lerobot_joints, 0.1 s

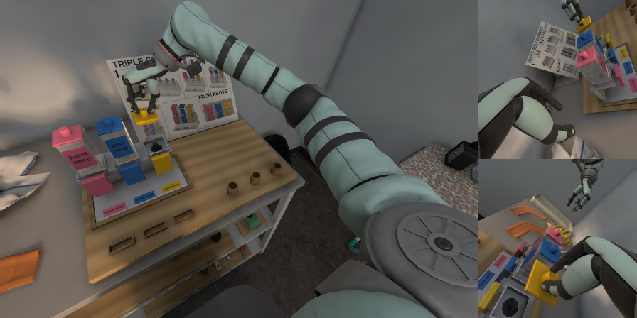R joints 82 44 -44 73 135 -87 -11, 569 -61 1103, -3 23 -97, 17 96 22, 7, tips 12 24 105, 13 50 106, 5 38 52. L joints 102 75 -78 78 144 -78 -7, 579 262 1147, 1 1 -100, -59 81 0, 17, tips 13 -19 104, 13 -59 106, 6 -37 62. Torso joints 244. Base. Head -31 41. Camera 131 -42 1368, 55 -39 -74, -51 -86 7
{"right_j1.pos": 82.3, "right_j2.pos": 44.2, "right_j3.pos": -43.8, "right_j4.pos": 73.3, "right_j5.pos": 135.3, "right_j6.pos": -86.9, "right_j7.pos": -10.7, "right_grip.pos": 9, "right_thumb_x.pos": 12.4, "right_thumb_y.pos": 24.4, "right_thumb_z.pos": 104.7, "right_index_x.pos": 13.0, "right_index_y.pos": 50.0, "right_index_z.pos": 105.9, "right_middle_x.pos": 5.2, "right_middle_y.pos": 38.0, "right_middle_z.pos": 52.3, "left_j1.pos": 102.4, "left_j2.pos": 74.7, "left_j3.pos": -77.9, "left_j4.pos": 78.3, "left_j5.pos": 144.3, "left_j6.pos": -78.4, "left_j7.pos": -7.2, "left_grip.pos": 21, "left_thumb_x.pos": 12.9, "left_thumb_y.pos": -18.9, "left_thumb_z.pos": 104.2, "left_index_x.pos": 13.0, "left_index_y.pos": -59.3, "left_index_z.pos": 105.5, "left_middle_x.pos": 5.6, "left_middle_y.pos": -36.7, "left_middle_z.pos": 62.0, "t1.pos": 243.6, "forward.pos": 0.0, "left.pos": 0.0, "turn_left.pos": 0.0, "pan.pos": -31.0, "tilt.pos": 41.5}

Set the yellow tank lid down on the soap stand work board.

{"right_j1.pos": 82.4, "right_j2.pos": 44.3, "right_j3.pos": -43.8, "right_j4.pos": 73.3, "right_j5.pos": 135.4, "right_j6.pos": -87.0, "right_j7.pos": -10.6, "right_grip.pos": 0, "right_thumb_x.pos": 13.8, "right_thumb_y.pos": 35.0, "right_thumb_z.pos": 101.7, "right_index_x.pos": 14.9, "right_index_y.pos": 39.7, "right_index_z.pos": 102.3, "right_middle_x.pos": 5.1, "right_middle_y.pos": 37.5, "right_middle_z.pos": 52.9, "left_j1.pos": 102.4, "left_j2.pos": 74.7, "left_j3.pos": -77.9, "left_j4.pos": 78.3, "left_j5.pos": 144.3, "left_j6.pos": -78.4, "left_j7.pos": -7.2, "left_grip.pos": 20, "left_thumb_x.pos": 12.7, "left_thumb_y.pos": -19.0, "left_thumb_z.pos": 104.2, "left_index_x.pos": 13.0, "left_index_y.pos": -59.3, "left_index_z.pos": 105.5, "left_middle_x.pos": 5.6, "left_middle_y.pos": -36.2, "left_middle_z.pos": 61.5, "t1.pos": 243.6, "forward.pos": 0.0, "left.pos": 0.0, "turn_left.pos": 0.0, "pan.pos": -31.0, "tilt.pos": 41.4}
